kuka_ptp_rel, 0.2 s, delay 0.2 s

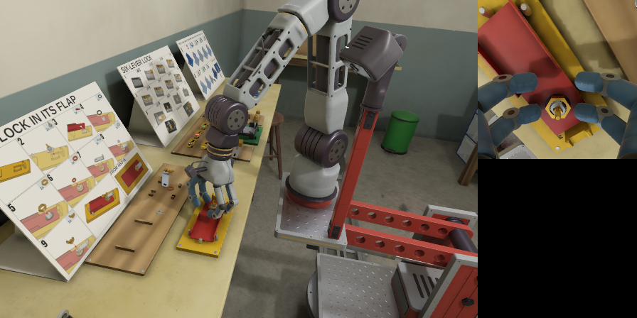R joints -48 8 130 3 33 79, 595 321 24, 9 15 -98, 83 -55 -1, 34, tips 18 -26 131, 18 25 131, -18 25 130, -18 -25 130. Torso joints 245. Base. Camera 440 942 539, 12 -86 -49, -98 -19 8

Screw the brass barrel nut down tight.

PTP_REL {A1 0.37, A2 -0.04, A3 -0.15, A4 1.98, A5 0.69, A6 -8.72}
